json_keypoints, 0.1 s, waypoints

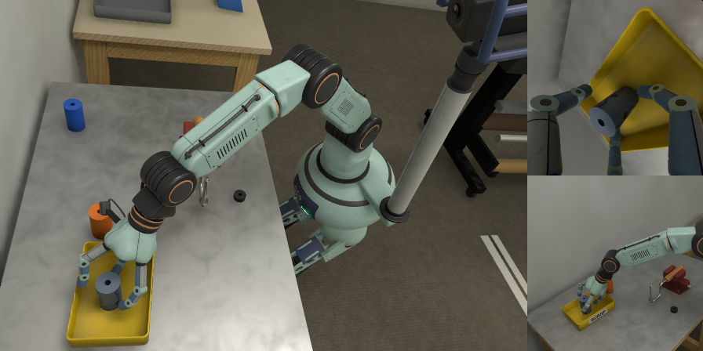R 677 227 55, 50 21 -84, -86 18 -47, 78, tips 0 -45 147, 38 22 147, -45 26 147. Base. Camera 706 622 828, -42 -53 -73, -88 42 20
{"arm": {"points": [616.9, 201.7, 155.6, 719.5, 218.0, 78.1, 635.2, 235.9, 31.9], "thumb": [0.0, -44.8, 146.7], "index": [37.7, 22.1, 146.5], "middle": [-45.4, 25.6, 146.7]}, "base": [0.0, 0.0, 0.000]}

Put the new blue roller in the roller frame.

{"arm": {"points": [613.4, 202.8, 162.2, 718.5, 220.1, 86.3, 628.5, 238.7, 37.4], "thumb": [0.0, -48.2, 146.6], "index": [42.7, 24.7, 146.2], "middle": [-44.0, 24.9, 145.9]}, "base": [-0.1, -0.4, 0.000]}
